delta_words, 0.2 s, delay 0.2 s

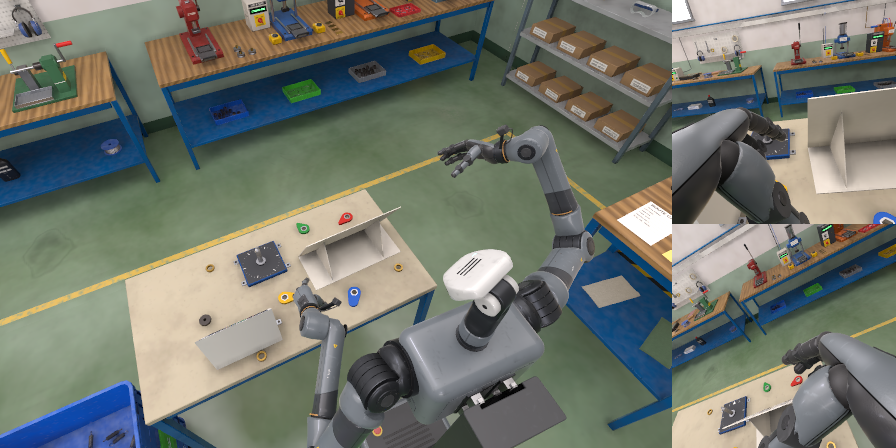R 308 776 856, -83 52 -19, -7 24 97, 96, tips 17 -13 122, 29 106 124, 6 107 125, -18 107 121. L -113 1161 640, 25 84 47, 68 19 -71, 71, tips 17 13 122, 29 -105 124, 6 -44 75, -13 -40 67. Base. Camera 1415, -3 77 63, 100 4 0

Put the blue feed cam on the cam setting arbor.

R right 0 L right 39 down 21 near 3 tipnear 5 ccw 5 tipright 16t500500500i500500500m500500501r500500500
